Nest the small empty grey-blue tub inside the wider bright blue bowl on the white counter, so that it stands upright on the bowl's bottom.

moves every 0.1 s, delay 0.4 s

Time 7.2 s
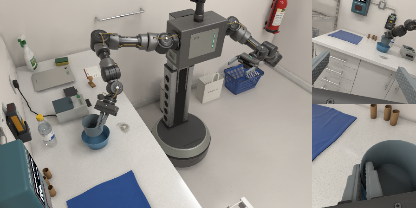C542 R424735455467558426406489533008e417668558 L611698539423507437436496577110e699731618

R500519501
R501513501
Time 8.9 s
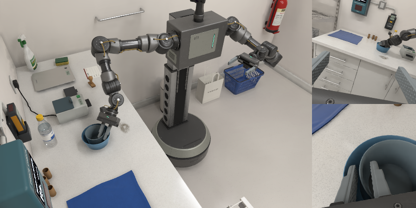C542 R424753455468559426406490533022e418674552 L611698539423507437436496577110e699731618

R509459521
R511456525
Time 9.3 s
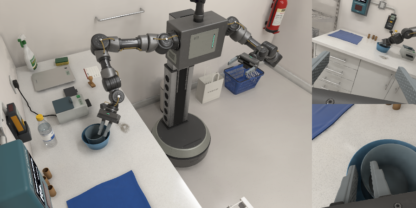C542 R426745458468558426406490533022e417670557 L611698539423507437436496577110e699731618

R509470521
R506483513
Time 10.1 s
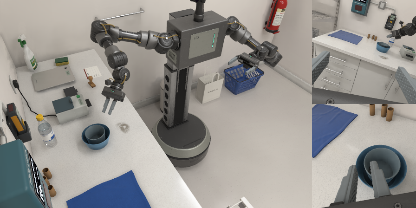C542 R432724472468558426406490533022e417659570 L611698539423507437436496577110e699731618

R500500501
R500500501
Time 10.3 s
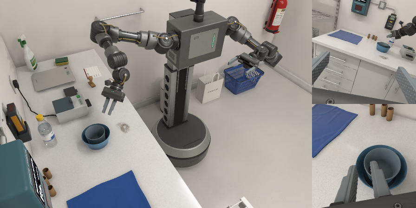C542 R432724472468558426406490533022e417659570 L611698539423507437436496577110e699731618

hold
hold
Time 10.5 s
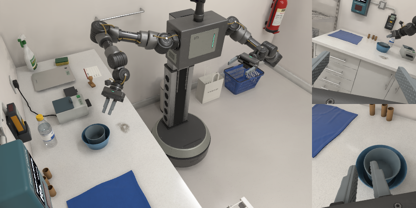C542 R432723472468558426406490533022e417659570 L611698539423507437436496577110e699731618

hold
hold
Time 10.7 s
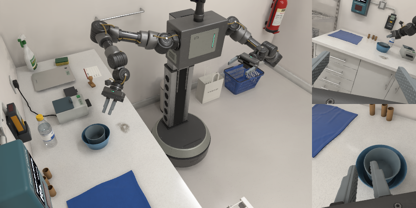C542 R432724472468559426406490533022e417659570 L611698539423507437436496577110e699731618

hold
hold
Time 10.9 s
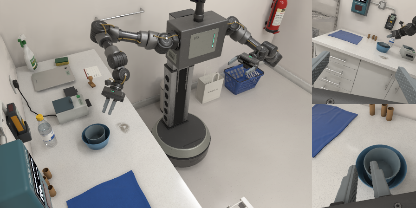C542 R432724472468558426406490533022e417659570 L611698539423507437436496577110e699731618

hold
hold
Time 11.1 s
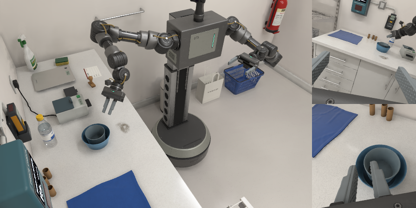C542 R432723472468558426406490533022e417659570 L611698539423507437436496577110e699731618

hold
hold
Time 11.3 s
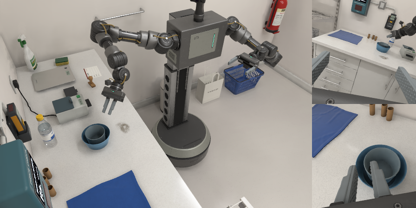C542 R432724472468558426406490533022e417659570 L611698539423507437436496577110e699731618

done
